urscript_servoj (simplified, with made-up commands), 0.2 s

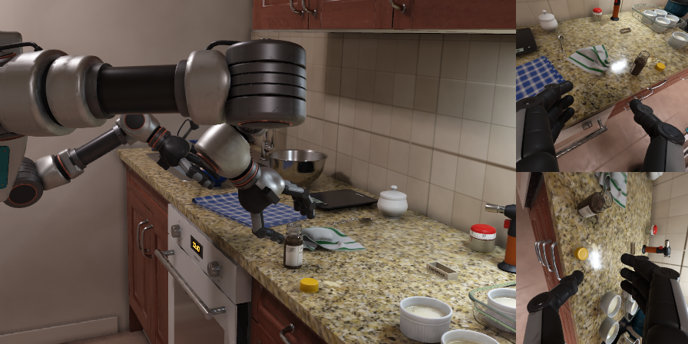R joints 101 57 -114 119 -139 62 -89, 596 -297 155, 71 -6 -71, 69 -18 70, 55, tips 0 -37 145, 23 36 147, 0 35 146, -23 36 146. L joints 34 19 -23 98 -133 69 -106, 660 61 164, 57 -57 -59, -70 -71 0, 84, tips 0 52 145, 23 -50 146, 0 -50 146, -23 -50 147. Torso joints 814. Camera -191 -1120 511, 63 74 -22, 77 -64 3
right: servoj([1.7641, 0.9976, -1.9821, 2.0805, -2.4180, 1.0819, -1.5561])
right: rq_move(144)
right: set_thumb([0.000, -0.037, 0.145])
right: set_index([0.023, 0.036, 0.147])
right: set_middle([0.000, 0.035, 0.146])
right: set_ring([-0.023, 0.036, 0.146])
left: servoj([0.5891, 0.3289, -0.3945, 1.7049, -2.3231, 1.1985, -1.8425])
left: rq_move(84)
left: set_thumb([0.000, 0.052, 0.145])
left: set_index([0.023, -0.050, 0.146])
left: set_middle([0.000, -0.050, 0.146])
left: set_ring([-0.023, -0.050, 0.147])
set_torso([0.814])

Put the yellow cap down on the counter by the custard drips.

halt
